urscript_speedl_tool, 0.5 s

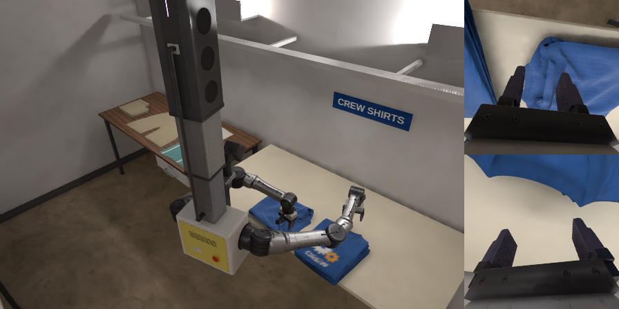R 600 1429 1431, 0 100 2, -95 0 32, 87. L 221 1424 1395, -2 100 3, -64 -4 77, 49. Base. Camera 1529, -4 55 83, 100 7 0

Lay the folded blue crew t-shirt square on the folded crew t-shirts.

speedl(in_tool([-0.025, 0.093, -0.025, -0.04, -0.05, -1.42]), a=5) # right
rq_move(41) # right
speedl(in_tool([0.007, 0.002, 0.015, -0.06, -0.01, 0.10]), a=5) # left
rq_move(114) # left
set_base([0.000, 0.000, 0.000])
